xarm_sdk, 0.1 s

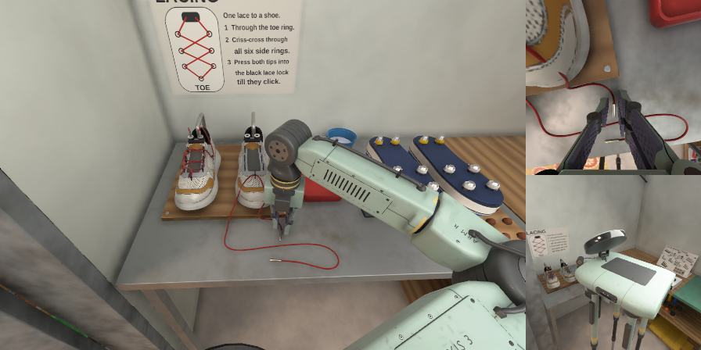R 573 -178 29, 0 0 -100, -46 -89 0, 15. Base. Head -17 41. Camera 236 -25 516, 72 -22 -66, -29 -96 0
arm.set_servo_cartesian([572.7, -178.4, 29.0, 180.0, 0.0, -27.3])
arm.set_gripper_position(105)
base.move(0.0, 0.0, 0.0)
head.move(-17.1, 41.3)

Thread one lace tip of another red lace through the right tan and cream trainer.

arm.set_servo_cartesian([572.3, -178.4, 21.5, 180.0, 0.0, -28.2])
base.move(-0.1, 0.0, 0.0)
